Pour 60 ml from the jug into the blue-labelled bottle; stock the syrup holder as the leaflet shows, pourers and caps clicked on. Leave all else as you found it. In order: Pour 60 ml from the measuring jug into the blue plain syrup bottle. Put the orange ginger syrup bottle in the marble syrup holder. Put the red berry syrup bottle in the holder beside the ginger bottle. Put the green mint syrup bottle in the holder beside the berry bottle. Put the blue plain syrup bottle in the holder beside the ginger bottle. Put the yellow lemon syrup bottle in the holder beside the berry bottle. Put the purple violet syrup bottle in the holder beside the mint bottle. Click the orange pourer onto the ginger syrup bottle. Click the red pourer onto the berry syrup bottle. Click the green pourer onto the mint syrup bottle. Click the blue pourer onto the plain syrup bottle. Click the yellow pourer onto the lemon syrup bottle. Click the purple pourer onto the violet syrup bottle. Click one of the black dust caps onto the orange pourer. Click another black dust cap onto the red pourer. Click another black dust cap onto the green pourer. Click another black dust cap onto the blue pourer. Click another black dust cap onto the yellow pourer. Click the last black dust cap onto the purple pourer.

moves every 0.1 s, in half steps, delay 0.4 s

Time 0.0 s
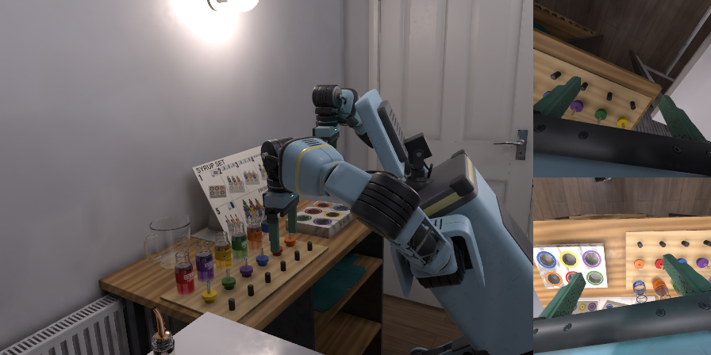C515 R546582586500600499462499408110e591564637 L507607499501600500462500408110e552565438

hold
R500496500 L500496500
R502488499e502490499 L500488500e504486502
R502478499e503478498 L502478499e508474501
R503470500e506470498 L502470499e508464501
R500462500e506462495 L502462499e508458504
R500454500e507456493 L500454500e508454504
R500448500501500502500e507454490 L500448500501500502500e509450506
R500450500e507454490 L500450500e509452506
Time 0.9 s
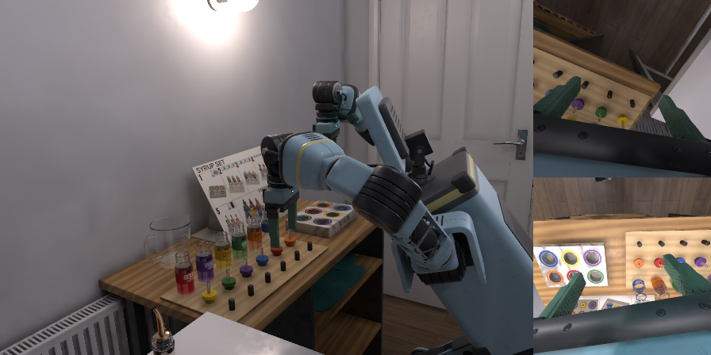C515 R546579586500600499462499408110e592562636 L507603499501600500462500408110e553562438

R502456499e507458493 L501454502e506456505
R500458500e507458493 L500458500e504458505
R500460500e506460495 L500462500e505458504
R500460500e506460495 L500460500e505458504
R500462500e506460495 L500460500e504458505
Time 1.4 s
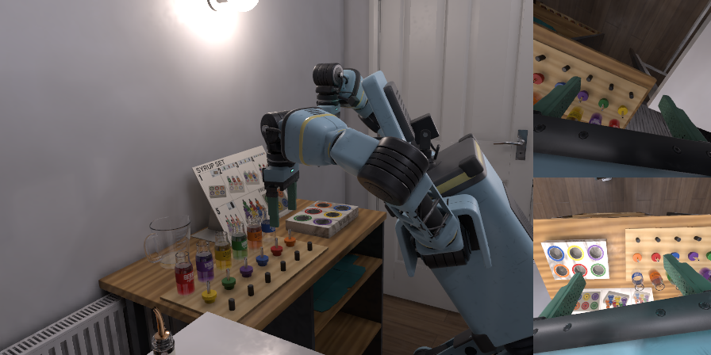C515 R546567586499600500462500408110e594550634 L508591499500600500462500408110e555549440

R500458500e506458495 L500458500e505458504
R500458500e506458495 L500460500e504458502
R502456499e506458495 L500456500e505456504
R502456499e506456495 L500456500e505454504
R500456500e506456495 L502456499e507452502
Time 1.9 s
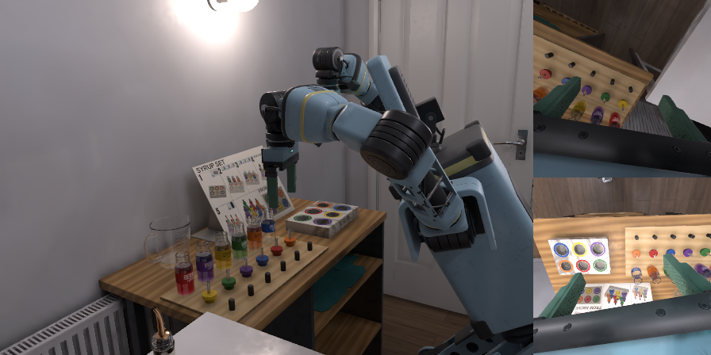C515 R547554586499600500462500408110e596539632 L508578499500600500462500408110e557538441

R500456500e506456495 L502454499e507450502
R502454499e508454494 L500454500e508450504
R502452499501500502500e510452493 L500452500501500502500e508450504
R502454499e510456493 L502454499e510450503
R500458500e508458494 L502458499e508450504
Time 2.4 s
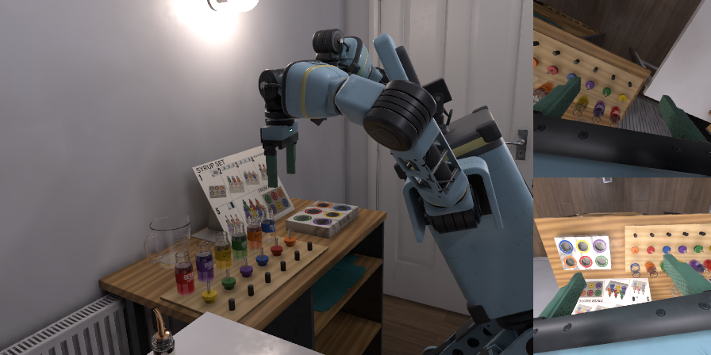C515 R547543585499600500462499408110e597527630 L508567499500600500462500408110e558525441

R500460500e509458491 L501460502e507450507
R498460501e510458490 L498460501e507450507
R498466501e509462491 L498466501e506452508
R498476501499500498500e510466493 L498476501499500498500e503456508
R494488502e508476494 L496488501e499470508
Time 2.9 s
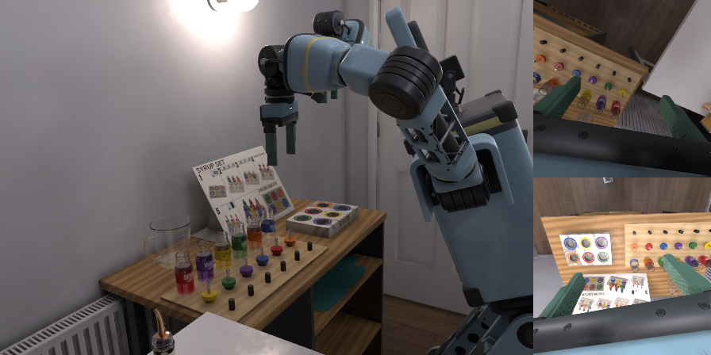C515 R547531585498600500462500408110e599515628 L508555498499600501462500408110e560512442

R492498503499500498500 L494500502499500498500
R494506502
hold
L502492499
R504494499
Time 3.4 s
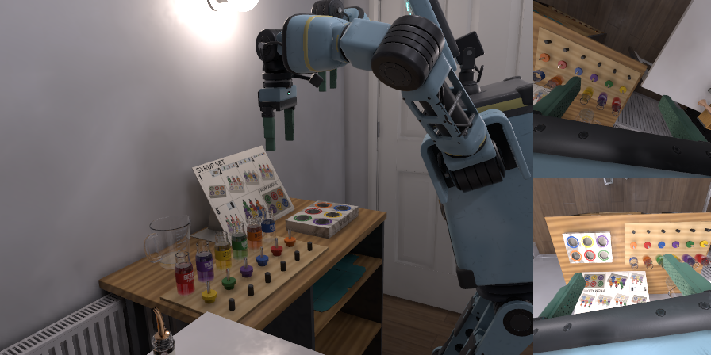C515 R546523586499600500462499408110e602505626 L507547499500600500462500408110e562500444

hold
B502502497
R500498500 B507508488
B513516477
B519522467
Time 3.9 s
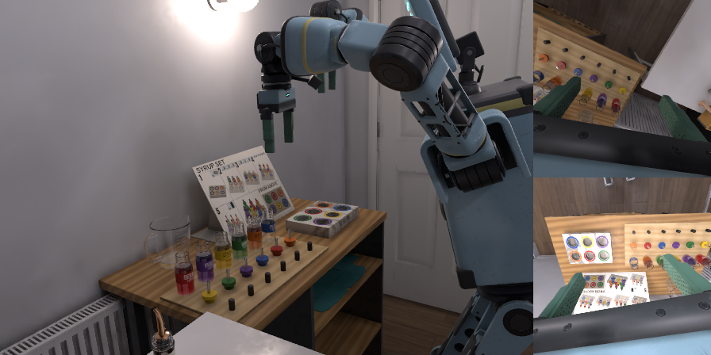C515 R546524586500600500462499408110e601505625 L507548499501600500462500408110e561500445

B523527460
B526530456
B527531455
B526529457
B523526461
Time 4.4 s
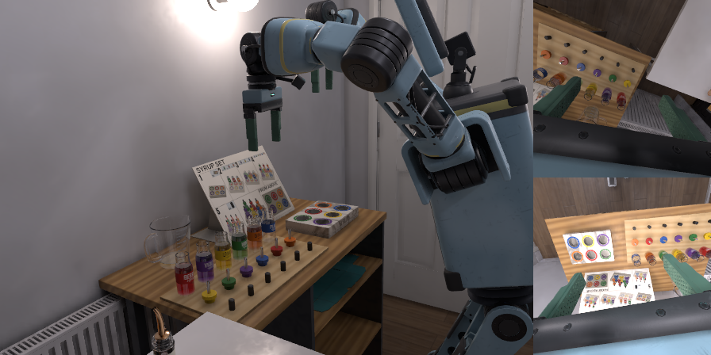C515 R542523589499600500455499411110e600505624 L496548505500600500455500411110e549500447

B518520469
B512514478
B505506490
hold
hold
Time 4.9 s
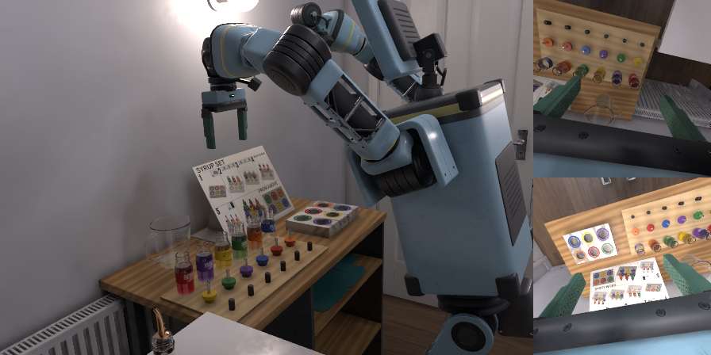C515 R532524595500600500441499419110e596505621 L474548520501600499441500419110e516500454

hold
hold
hold
hold
hold
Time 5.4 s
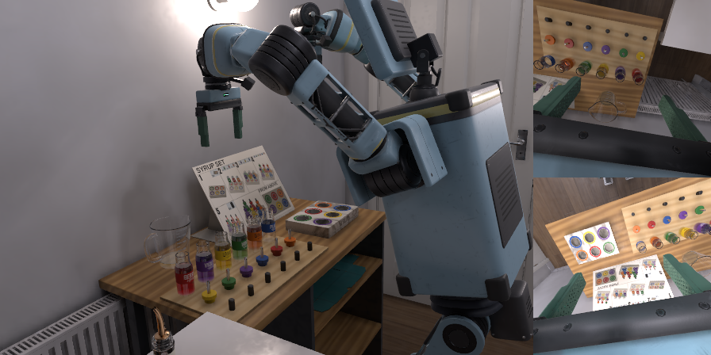C515 R532523597499600500439499421110e595505620 L472547523500600499439500421110e509500457

hold
R500500500 L499500498
L495500494501502502500
L491498487502504503500
L487494479502506506500e507500483
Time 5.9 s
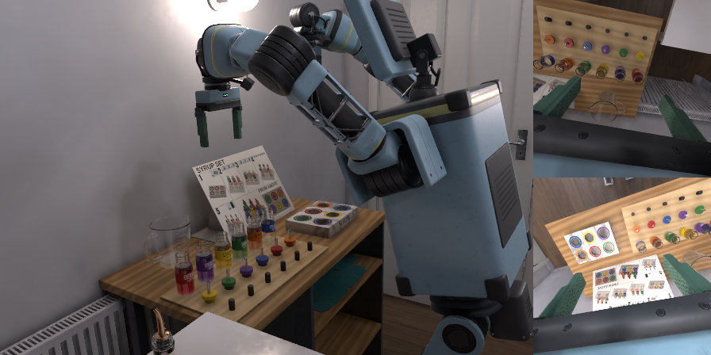C515 R531523597500600500439499421110e595505621 L471548523500600499439500421110e509500457

L483492470503508508500e512498479
L479490464503510508500e513500471
L474490457503512510500e513504463
L471488450505516514500e515506457
L472492444505518514500e517512453
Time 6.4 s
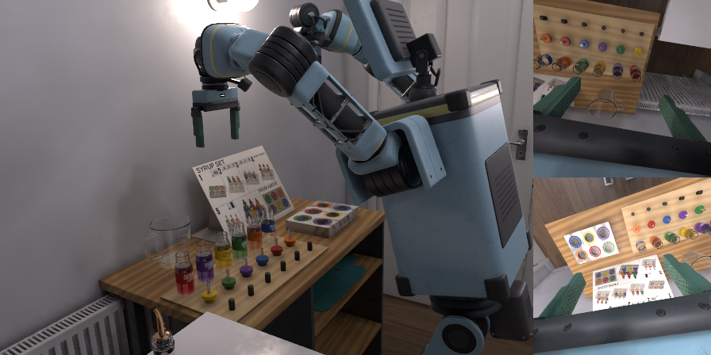C515 R531523597500600500439499421110e595505621 L469547520497600501436499423110e509500454

L470494438503520515500e520514449
L469496434502522516500e520518446
L469498431501526519500e522522442
L469506431501528519500e519530441
L471508432501530519500e519536441
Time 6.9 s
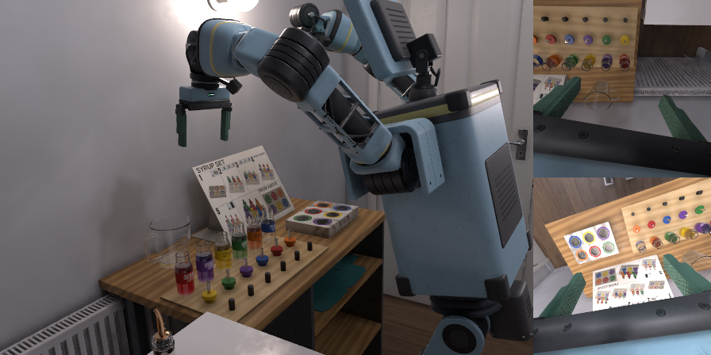C515 R531524597500600500439499421110e595505621 L461545507487599506426495433110e513502444

L471514437500534520500e518542443
L472520441497536520500e516548447
L474526447495540521500e514552451
L477534455493542520500e509558454
L480538463491544521500e505562459
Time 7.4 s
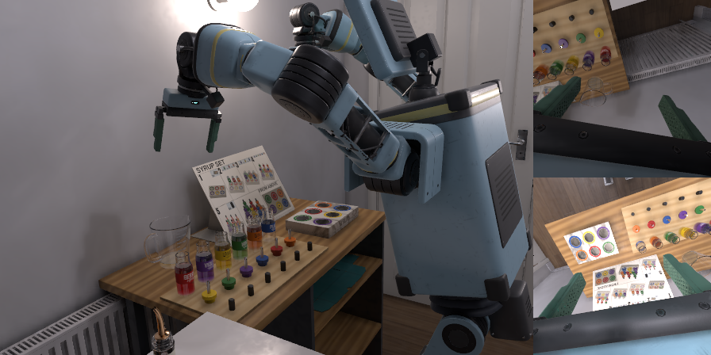C515 R531523597499600500439499421110e595505621 L454545490475596513414484451110e519509427

R500500500 L480546470487546519500e500564466
L482556479484550519500e494564475
L483558490483552517500e490564480
L487560502480554517500e483566487
L486554515480556520500e481562494
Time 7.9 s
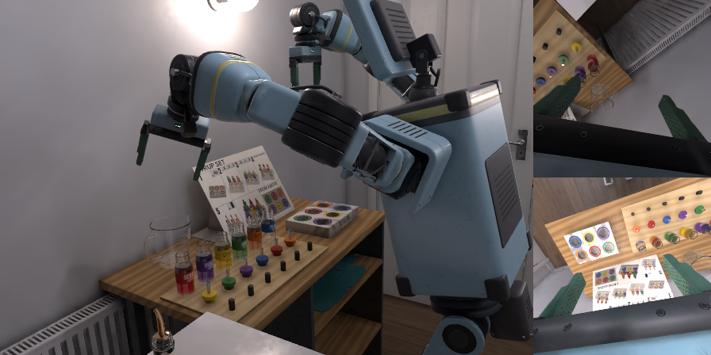C515 R531523597499600500439499421110e595505621 L446555476463590522407463493110e521525414

L490554530478558521500e477558502
L491548541476558522500e473552510
L492540550476560522500e469550515
L494532556478558524500e467542519
L496524562477558526500e468534524
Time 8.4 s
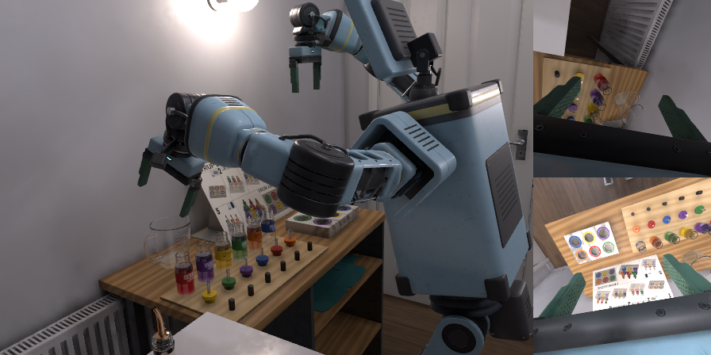C515 R531523597499600500439499421110e595505621 L442570476460587528425451545110e518542409

L498520566477556526500e467530526
L499512567477556526500e466528528
L499504567478552528500e468516528
L504502566478550528500e469512532
L506494562478546528500e472506530
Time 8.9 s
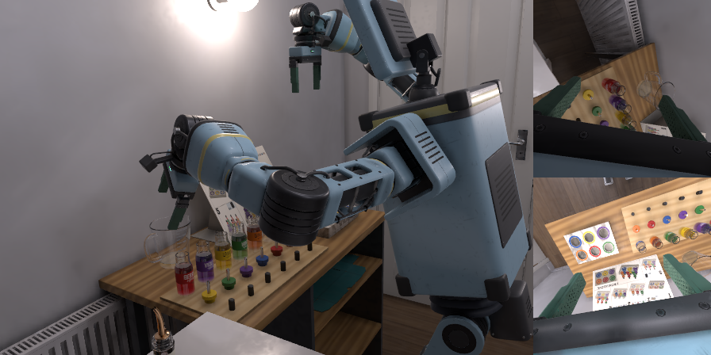C515 R531524597500600500439499421110e595505621 L441580491457584532474454585110e510555414

L507496557479542525500e476502528
L505492551482538523500e479500525
L506492545484532522500e480500524
L507492540485528521500e484496522
L506492535486524518500e486496518
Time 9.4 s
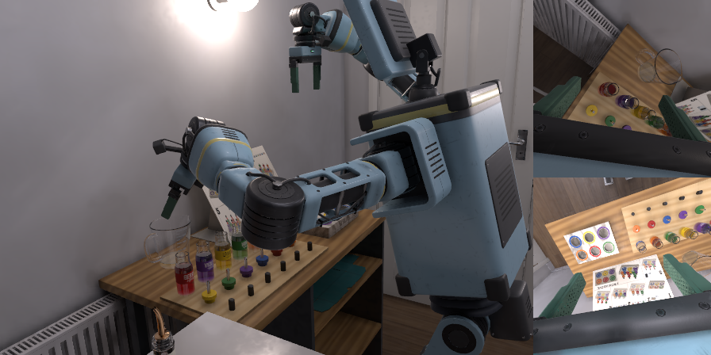C515 R531523597499600500439499421110e595505621 L441581509452580537527474593110e501560422

L504490526491520514500e491494514
L505496521493514510500e493498510
L503496515495510506500e494494509
L502498506497506502500e496498508
hold
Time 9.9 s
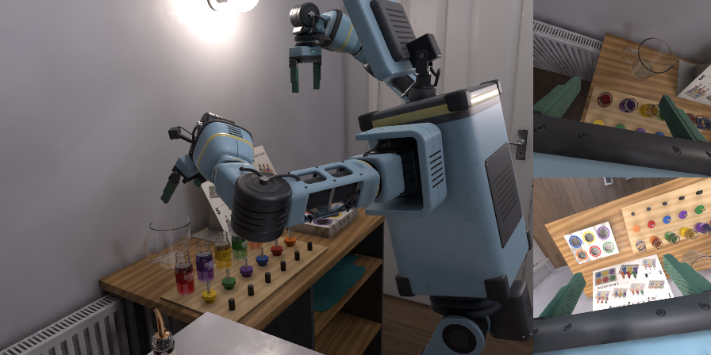C515 R531523597499600500439499421110e595505621 L443578520448576539555495583110e496559429

L500502500
hold
L500500500
R498502501500504500500 L498500501500500500460
R496508501498512501500e506496501 L492506506500500500460
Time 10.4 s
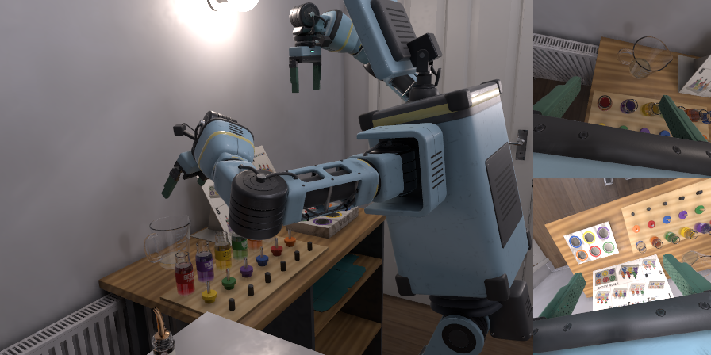C515 R531523597499600500439499421110e595505621 L444577523448575540561500579110e495559430

R492518503497526502500e506496505 L482514513500500500460
R489528505497542502500 L471524518500500500460
R486538508494556502500 L463530524500500500460
R483548510492572503500 L460532527500498500471
R483552510490580503500 L463528524
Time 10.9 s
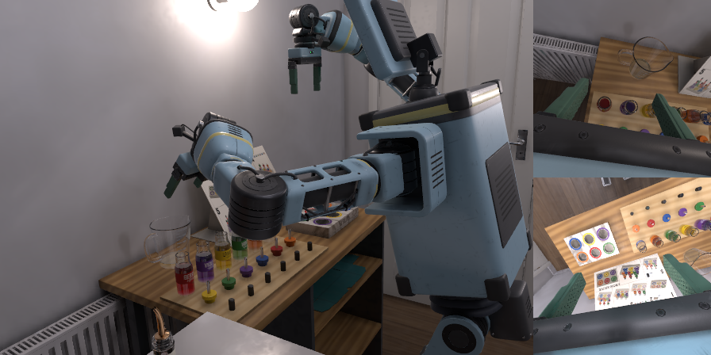C515 R531524597499600499436499423110e596505621 L443578523448575540561500579090e495559431

R483554510490584503500e514510522 L473520520501500502500
R483556510488584501500e513506518 L482514513
R484552509487584499500
R483554510486584498500 L498502501
R483554510486584498500
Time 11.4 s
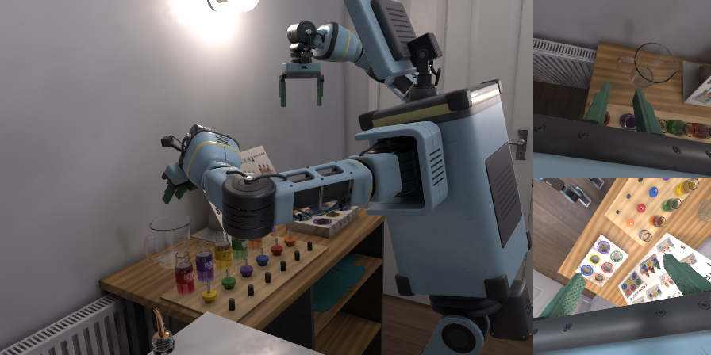C515 R526537599495600494403494478110e598508626 L433586530448575540560500580033e491562438

R483556510485582496500e508506511
R483554510483582497500
R483554510482584496500
R483554510483582493500
R481554511481582491500
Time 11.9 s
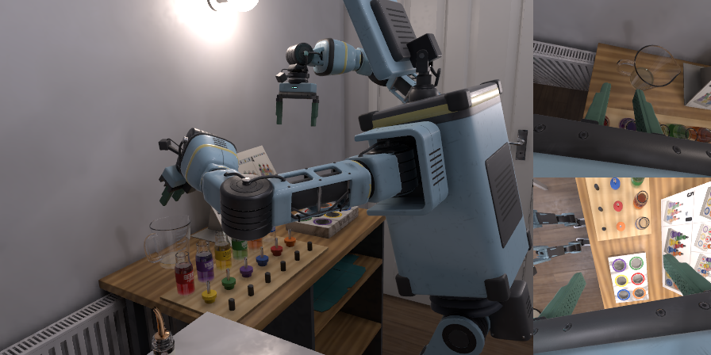C515 R522552602489599488417498555110e600510630 L431587531447575540561500580033e490563440

R481554509479582491500e501506504
R481554509479582491500
R483552510480580490500
R483556510478580486500
R481554509476580488500
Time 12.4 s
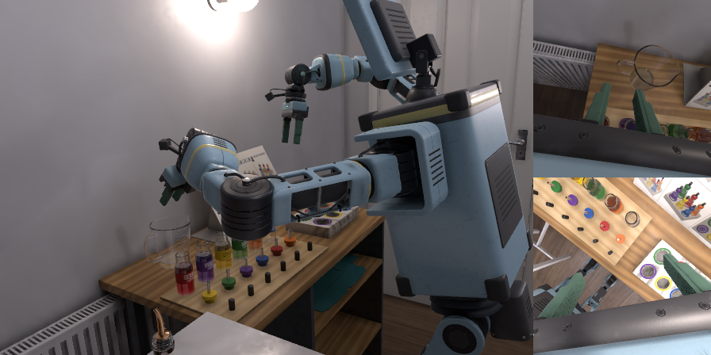C515 R517565605484597482472513595110e601513633 L431587531447575540561500580033e490563440

R483554510475580486500
R483554510474578484500e485510496
R481554511474578484500e485512496
R483552510474578484500e489524508
R483554510471578481500e486538515
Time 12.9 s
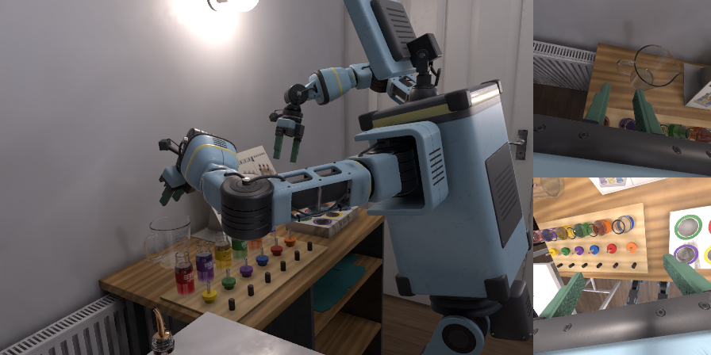C515 R511582608477594475554533578110e599516634 L431588531447575540561500580033e490563440

R483556510470576480500e486546518
R481550511471576481500e488540514
R483554510470576480500e486536508
R483552510469572478500e486540508
R484546509473564480500e488536507
